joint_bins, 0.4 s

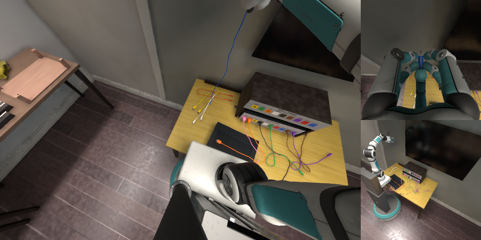R joints -29 -13 103 139 -39 12, 599 188 1447, 88 2 -48, -37 -60 -71, 21, tips 0 -24 146, 23 -8 147, 8 7 143, 12 -17 93, -10 -6 143. Torso joints 714. Base. Camera -3 210 1637, 39 16 -91, 37 -93 0

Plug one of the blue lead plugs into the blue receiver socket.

129 129 113 141 112 113 11 128 128 128 128 128 128 128 128 128 128 128 128 128 128 128 128 128 128 128
